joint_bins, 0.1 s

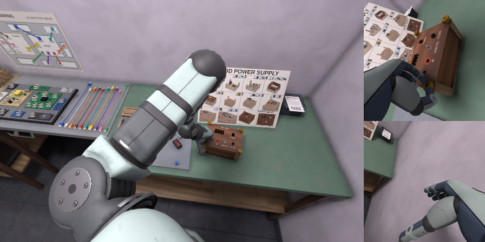R joints 166 -1 -85 100 -79 -37 -11, 332 -454 549, 0 0 -100, 100 0 0, 81, tips 13 -10 103, 18 89 104, 3 90 105, -11 90 102. L joints 110 1 -20 111 -30 36 -21, 473 254 84, 0 0 -100, -99 16 0, 5, tips 16 -27 91, 15 -52 92, 5 -38 53, -8 -35 48. Torso joints 837. Base. Head 43 52. Camera 109 51 763, 45 42 -79, 69 -73 0

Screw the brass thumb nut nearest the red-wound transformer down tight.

128 128 128 128 128 128 128 255 128 128 128 128 128 128 128 128 128 128 128 128 128 128 128 128 128 128 128 0 128 138 134 126 118 136 128 128 128 128 128 128 128 128 128 128 128 128
